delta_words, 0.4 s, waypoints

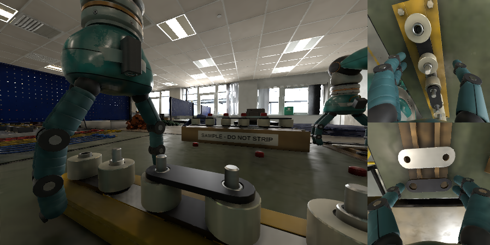R 510 80 416, 1 100 0, -91 1 42, 100, tips 0 -59 146, 12 57 147, -12 58 147. L -77 60 151, 0 100 1, 65 -1 76, 98, tips 0 60 150, 12 -55 151, -12 -55 152. Base. Camera 103, 0 5 100, 100 0 0

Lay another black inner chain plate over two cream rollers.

R right 0 open 1t500500500i500501499m500500500 L right 0 open 28t500514496i500482495m500481495 B500500500
